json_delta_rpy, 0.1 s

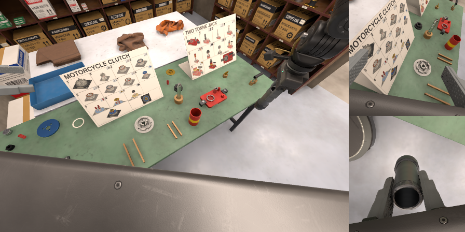R 482 -323 278, 0 0 -100, 95 -33 0, 35. L 361 485 392, 65 -55 -53, -62 -78 5, 110. Base. Camera 118 7 671, 51 5 -86, 11 -99 0

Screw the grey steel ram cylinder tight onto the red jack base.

{"right": {"position": {"x": 10.5, "y": 10.1, "z": -8.6}, "rotation": {"roll": 0.0, "pitch": 0.0, "yaw": 3.0}, "grip": 0.00}}
